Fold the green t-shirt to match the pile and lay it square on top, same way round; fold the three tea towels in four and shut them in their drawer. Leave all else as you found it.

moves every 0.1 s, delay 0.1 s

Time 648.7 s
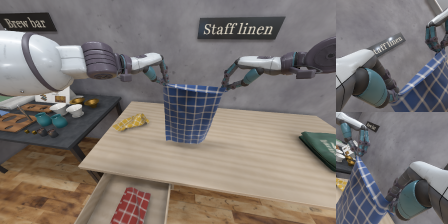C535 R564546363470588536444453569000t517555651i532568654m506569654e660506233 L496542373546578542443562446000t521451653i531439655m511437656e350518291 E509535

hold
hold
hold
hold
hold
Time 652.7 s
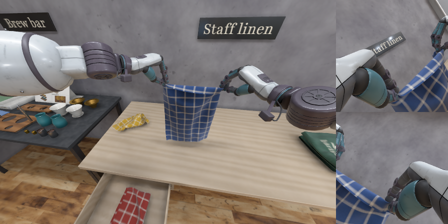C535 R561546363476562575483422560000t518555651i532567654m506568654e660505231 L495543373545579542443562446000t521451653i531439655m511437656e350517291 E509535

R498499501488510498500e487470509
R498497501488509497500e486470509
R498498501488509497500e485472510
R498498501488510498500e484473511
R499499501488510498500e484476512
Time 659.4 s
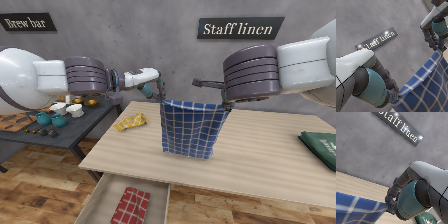C535 R558559345520593531550463578000t518555651i532568654m506568654e639492268 L493555354540583539440556443000t521451653i531439655m511437656e345523285 E509535

R505517529500498500500e499510509 L505517529
R505516532500498500500e499511510 L505516533
R505516532500498500500e499511510 L504516532
R505515530e499511510 L504515530
R505514528501498500500e498509509 L504515528500500500500
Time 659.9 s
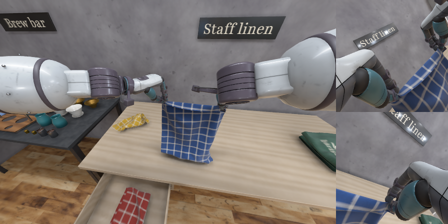C535 R560567360520593531547463580000t518555651i532568654m506568654e638497273 L495563370540583538440555443000t521451653i531439655m511437656e350524293 E509535

R505515528e499510509 L504515528
R505515528501498501500e497509509 L504515528
R504517528 L503516529
R504516528 L503516528
R504518527500499500500 L503518527
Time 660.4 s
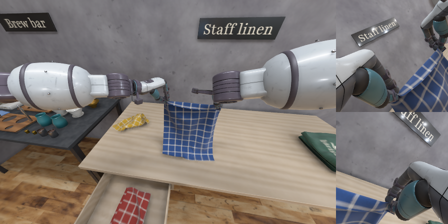C535 R562576375518593532545463581000t518555651i532568654m506568654e635503280 L497572385540583538439555443000t521451653i531439655m511437656e357527302 E509535

R504518526e496511511 L503519526e512507514
R504519525501498500500e494509511 L504519526
R504520525 L504519525
R505520525 L503521525
R505521525 L503521525
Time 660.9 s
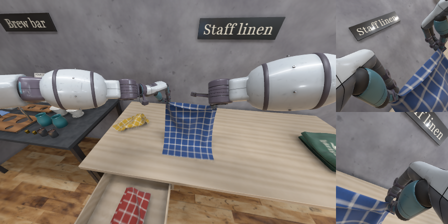C535 R564586390518593532543463582000t518555651i532568654m506568654e632509287 L499583400540583538440555443000t521451653i531439655m511437656e364532310 E509535

R504521525501499500500e494511512 L503521525
R504522524e493511511 L503521525e505510507
R504521524501498500500e493513511 L503520525e514513513
R504520524e493514511 L504519525
R504521524e493514511 L503523524
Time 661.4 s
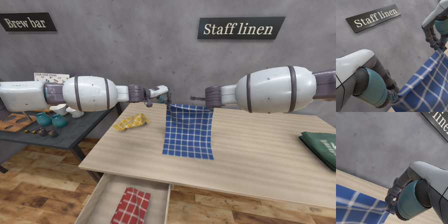C535 R566597402518593533541463583000t518555651i532568654m506568654e628516293 L501593413540583538440555443000t521451653i531439655m511437656e371538317 E509535

R504520525500499501500e492513511 L503521525
R504521524e493514510 L503523525
R504521524501499500500e490515512 L503520525
R504521524e490514511 L503521524
R504521523501499500500e490516511 L503521524
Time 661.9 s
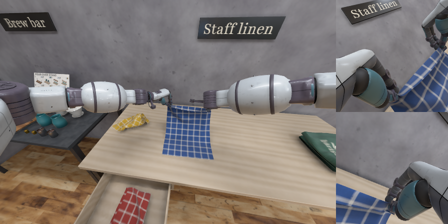C535 R568609416517593533540463584000t518555651i532568654m506568654e623523299 L503605426540583538440555443000t521451653i531439655m511437656e380545323 E509535

R505521524e490517511 L503521524
R504522524501499500500e489516511 L503521524
R504522523e489516510 L503522524
R504520523501498500500e489517510 L503521525
R505521523e488517510 L503522524
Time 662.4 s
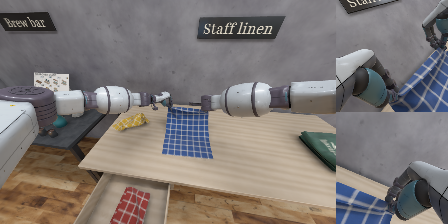C535 R570620428516593533539463584000t518555651i532568654m506568654e616532305 L505617439541583538440555443000t521451653i531439655m511437656e392552329 E509535

R505522523500499500500e487518510 L503522523
R504521523501499500500e486518510 L503521523
R504519521501498500500e488517508 L502520521
R503517518e488514507 L502517519
R503511513 L502512514
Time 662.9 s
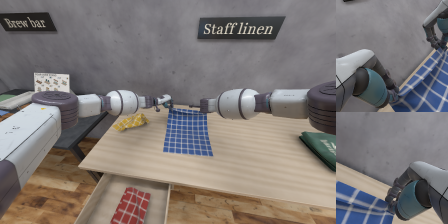C535 R572631440515593533536463586000t518555651i532568654m506568654e609540310 L507628451541583538440555443000t521451653i531439655m511437656e405558334 E509535

R502508508501499500500 L501509509
R502503505 L500504504
hold
L500499500
hold
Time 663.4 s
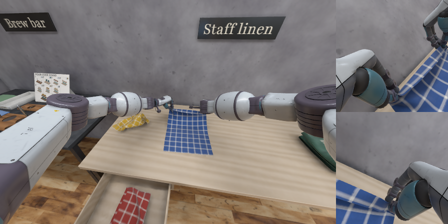C535 R573634443515593534535463586000t518555651i532568654m506568654e607543312 L507631455540583538440555443000t521451653i531439655m511437656e408560335 E509535

hold
E494504
E479512
E465519
E465519
hold
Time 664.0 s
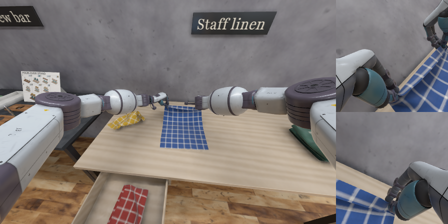C538 R553633450512593536527463589000t518555651i532568654m506568654e600542321 L487630455537583542445555437000t521451653i531439655m511437656e398559327 E503538

hold
hold
hold
hold
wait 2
R500500496 L500500495
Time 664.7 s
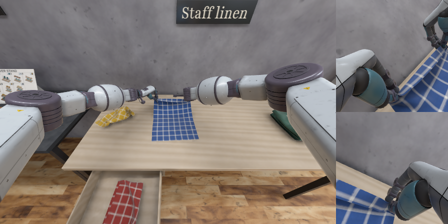C540 R540632453509593536522463590000t518555651i532568654m506568654e594541327 L474630455534583544449555434000t521451653i531439655m511437656e393558321 E500540

R500499492499500500500 L500499489
R501497488499499501500 L500498483
R501496485499499501500 L500497478
R502497481498499500500e514491494 L502497474
R501498480498498500500e513489494 L502498474501500500500
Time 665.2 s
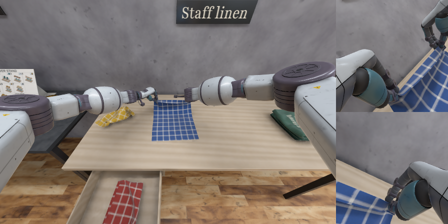C540 R540631446508593535521464591000t518555651i532568654m506568654e599539325 L474628445534583544449555434000t521451653i531439655m511437656e383560315 E500540

R501498480498498501500 L501499473
R501499479 L501500473
R502501478498498501500 L502501473
R501502477497498501500e514494493 L502502473
R502502477497498500500e513493493 L501503473500499500500
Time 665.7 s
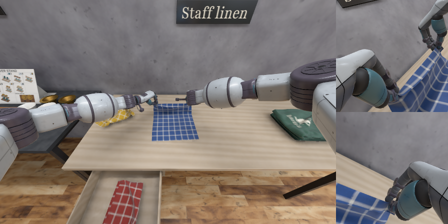C540 R541631434506595532519467593000t518555651i532568654m506568654e608535321 L475628430534583545449556435000t521451653i531439655m511437656e372567306 E500540

R500503476498498500500e513494492 L502505473
R501504476497498500500e513495492 L502505473500499500500
R502505476497498501500e515497491 L502505473
R502507475497498501500 L502508473
R501505476497498500500e517506490 L501506474500499500500
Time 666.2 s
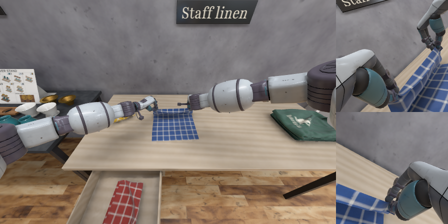C540 R541634420504596528515471595000t518555651i532568654m506568654e615534317 L476631416533583545450556434000t521451653i531439655m511437656e365576296 E500540

R501504478497497500500e518511489 L501506474
R502507477497497501500 L501508473500499500500
R502506477497498501500 L502508474500499500500
R501506478497498500500 L501509474
R501507478497498500500e509499493 L500510474500499500500
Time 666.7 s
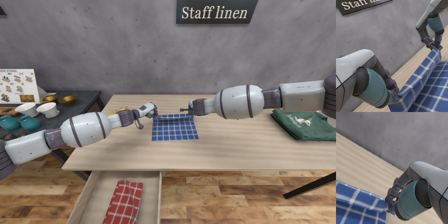C540 R542637408503597524511476596000t518555651i532568654m506568654e623538311 L476635402532583546451556433000t521451653i531439655m511437656e360584287 E500540

R500508478497498500500e508498494 L501510475500498500500
R501508478497498501500e509499493 L501511475
R502510478496497501500 L501512475
R501509479496497500500 L501511476500499499500
R501510479496497500500 L501514476500498499500
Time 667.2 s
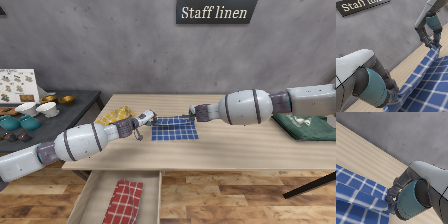C540 R542642396501598519507481598000t518555651i532568654m506568654e628538308 L476641388531583547453556432000t521451653i531439655m511437656e357592277 E500540

R501510479496497500500e507500495 L501515476e497515483
R501511480496497500500e505499495 L502514477501498500500e497513484
R501511482496497500500 L501514480e499514484
R501510484496498500500e508508493 L501513483e500513485
R500508488497498500500e509512493 L500511487500499500500e500510488
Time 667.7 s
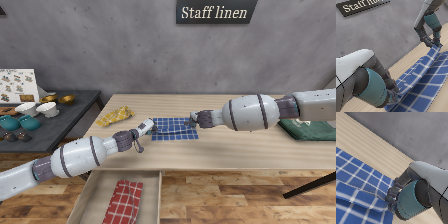C540 R543647385500599512501488599000t518555651i532568654m506568654e632540305 L477649377530582548455557431000t521451653i531439655m511437656e356600268 E500540

R500506492498499501500e507511494 L501507491e500507492
R500502496e504506496 Le500504496
R500501498499500500500 L500501499
R500500500
hold
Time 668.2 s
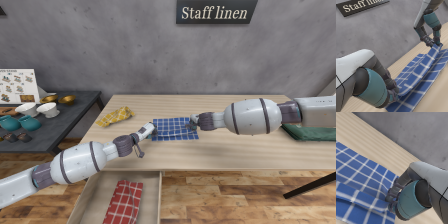C540 R543649383500599510501490599000t518555651i532568654m506568654e634543303 L477651375530582549456557431000t521451653i531439655m511437656e356602265 E500540

hold
R500501499498499500500 L500501499
R501502498496498500500 L500502497501500499500
R501503498493498500500 L500503496
R501504497491498500500 L500503495501499499500
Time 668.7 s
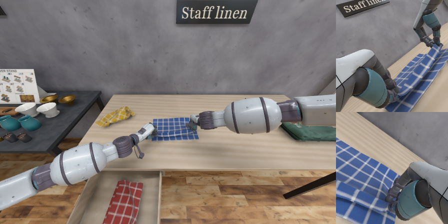C540 R543650382500600504498496600000t518555651i532568654m506568654e633541303 L477651374531581549456558431000t521451653i531439655m511437656e356603264 E500540

R500505498491498500500 L500504496501499499500
R500507500493498499500 L500505496501499499500
R500507501 L500505497501499499500
R500507501498500500500 L500505497502498499500
R501507501 L500505498502498499500
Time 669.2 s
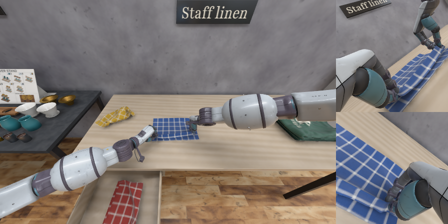C540 R543654381500600494496506600000t518555651i532568654m506568654e631540306 L477654372531580552459560432000t521451653i531439655m511437656e357608259 E500540

R500506502e495500504 L501504498
R500505502e495499504 L500503499501499500500t506460480
R500503502e498500502
R500502501e500502500 L500502499500499500500
hold
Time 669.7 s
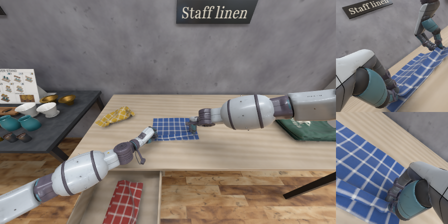C540 R543656382500600494496506600000t518555651i532568654m506568654e629540307 L477655371530579553461561432000t521451653i531439655m511437656e358611257 E500540

hold
L500501500
hold
hold
hold
R500500499t507527487i497479490m501489494 Lt505465483i497522489m496513492
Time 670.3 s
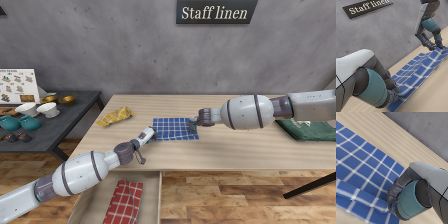C540 R543656382500600494496506600000t518555651i532568654m506568654e629541307 L477655371530579553461561432000t521451653i531439655m511437656e358611257 E500540

Rt505513495i497488495m500494497 L500499501t503478492i498511495m495507495
R500500499t503493501i496501499m500502499 Lt501497498i499494500m496497498
R500500498t502491503i494504501m500501500 L501499501t501499500i499496500m498498499
R500500498499500500500t504487503i497506501m501504500 L501499501t502503500i500494499m500495499
Rt503490502i497505501m500503501 L501499501
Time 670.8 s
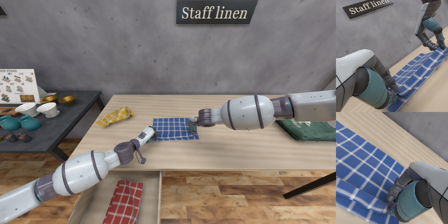C540 R543656382500600493496507600004t521546653i530570655m506571654e630541307 L478654372530579554461561432000t520451653i530433655m506433654e358611258 E500540

R500500499t501493500i499506500m500505500 L501499501t502506500i500494499m500494500
R500500498t500500499i500501500m500501500 Lt501503500i500497500m500498500
Rt499499500i501502500m500503500 L501499501t500505500i500496501m500496500
R500500499t499495500i501505500m500505500 L501499501t499506500i500494501m500494500
Rt500492500i500509500m500509500 Lt500509500i500492500m500491500
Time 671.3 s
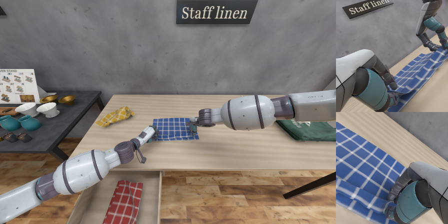C540 R543656381500600493496507600016t521540653i530576655m506576654e630541306 L478654372530579553461561432012t521458653i530426655m506426654e359611259 E500540

Rt500490500i500511500m500510500 Lt500510500i500490500m500490500
Rt500491500i500509500m500509500 Li500493500
hold
hold
hold
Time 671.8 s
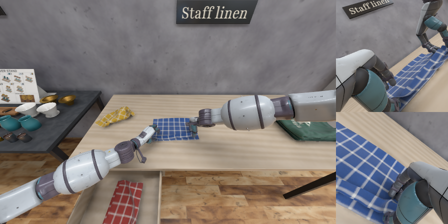C540 R543656381500600493496507600039t521528653i530588655m506588654e630541306 L478654372530579553461561432031t521468653i530416654m506416654e359611259 E500540

R500496500 L498500496
R500493499 L495499491e494496493
R500489499 L492499486e490494489
R500486498 L490498484e489494487
R500485498500498500500 L490497483500501500500e488492487
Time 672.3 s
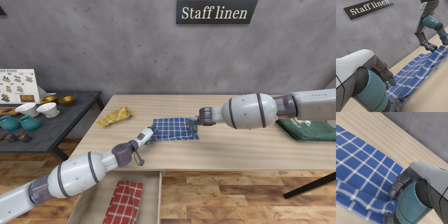C540 R543651380500600493496507600040t521528653i530588655m506588654e631538305 L475653367530579553461561432032t521468653i530416654m506416654e355609254 E500540

R501484498501496500500 L490495485499502500500
R503485496501493500500 L491494486497505501500
R506486494501490501500e516496485 L490492488496507503500
R510486493502488501500e523502478 L491489490496508503500
R514486491502488501500 L492487490495508503500
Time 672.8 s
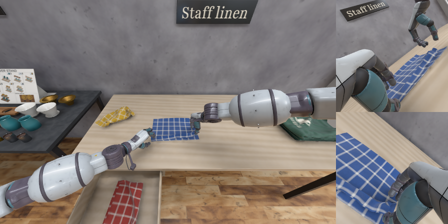C540 R546643378501600496481504598040t521528653i530588655m506588654e638535298 L470650359532582547453557433032t521468653i530416654m506416654e347596253 E500540

R517486490502488501500 L492484491495509503500
R519487489502488501500e524497472 L491482493495509503500
R519490488501489501500e525505470 L492483495495508503500
R518491489501491501500 L494484497496506503500
R515493492501493501500 L496487499497505502500
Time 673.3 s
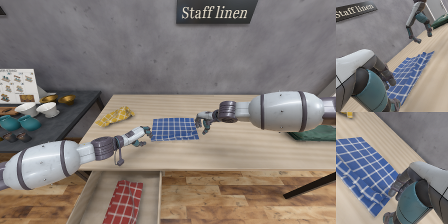C540 R555636372501600500462500592040t521528653i530588655m506588654e650535284 L466641355533587536440549437032t521468653i530416654m506416654e340576258 E500540

R511495495501495501500 L497491499498504501500
R505499497 L498496500
R501500499
hold
hold
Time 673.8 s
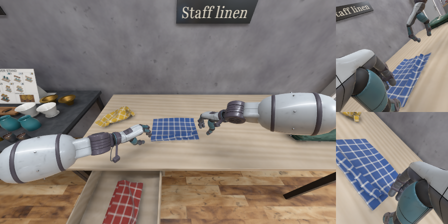C540 R558635371500600501457499591040t521528653i530588655m506588654e653535280 L466638355534588534438548438032t521468653i530416654m506416654e339571260 E500540

R497501503499501500500t500503500i500498500m500498500
R493502505499503500500t500502500i500499500m500499500
R489504508500505499500t501511498i500493499m500497499
R487506510500507499500t500501500i500498500m500499500
R486508511499508499500t500503500i500497500m500499500
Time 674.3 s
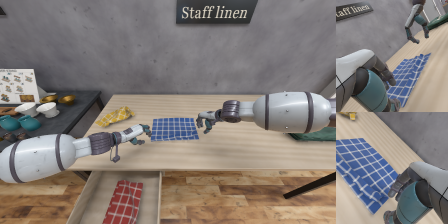C540 R554637374500600500464500593030t522535652i530583654m506586654e649536286 L466638355534588534438548438032t521468653i530416654m506416654e339571260 E500540

R486509511499508500500t501513497i500491498m500495499
R487510510500509500500t500499500i500499500m500500501e485506518
R488511509500509499500t500495501i500503501m500500501
R488511507500508499500
R490513505500508499500
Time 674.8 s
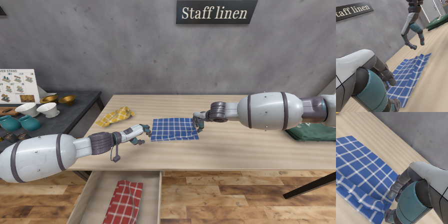C540 R547643379501600498479502598030t522533653i530583655m506585655e641540296 L466639355534588534438548438032t521468653i530416654m506416654e339571260 E500540

R492513505500507500500i500501500
R492514504500506500500
R493516503500504500500
R494517502501503500500
R495516502501503500500e492509507
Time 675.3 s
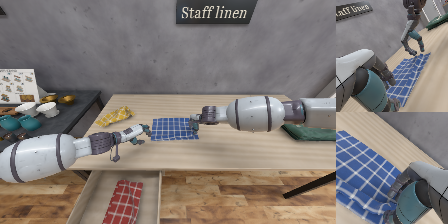C540 R543651381500600497489503599032t522532653i530584655m506585655e636547301 L466639355534588534438548438032t521468653i530416654m506416654e339571260 E500540

R497514501500503500500
R498511501
R499509500500501499500
R500504500
R500502499
